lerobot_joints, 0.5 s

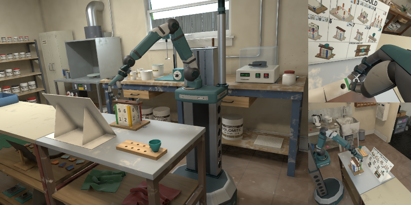R joints 38 15 114 17 14, 495 -312 1014, 8 13 -99, 65 -76 -5, 7, tips 15 35 124, 24 56 126, 6 59 125. Torso joints 612. Base. Camera 1556 730 1346, -79 -56 -26, -56 82 -8
{"j1.pos": 38.1, "j2.pos": 14.8, "j3.pos": 113.6, "j4.pos": 16.5, "j5.pos": 14.4, "grip.pos": 8, "thumb_x.pos": 15.0, "thumb_y.pos": 35.4, "thumb_z.pos": 124.4, "index_x.pos": 24.3, "index_y.pos": 56.2, "index_z.pos": 125.8, "middle_x.pos": 5.8, "middle_y.pos": 59.0, "middle_z.pos": 125.4, "t1.pos": 612.0, "forward.pos": 0.0, "left.pos": 0.0, "turn_left.pos": 0.0}

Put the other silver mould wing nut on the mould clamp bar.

{"j1.pos": 43.6, "j2.pos": 13.6, "j3.pos": 114.9, "j4.pos": 16.6, "j5.pos": 13.9, "grip.pos": 0, "thumb_x.pos": 16.9, "thumb_y.pos": 47.1, "thumb_z.pos": 120.7, "index_x.pos": 23.2, "index_y.pos": 51.2, "index_z.pos": 124.2, "middle_x.pos": 5.6, "middle_y.pos": 54.3, "middle_z.pos": 123.6, "t1.pos": 612.1, "forward.pos": 0.0, "left.pos": 0.0, "turn_left.pos": 0.0}
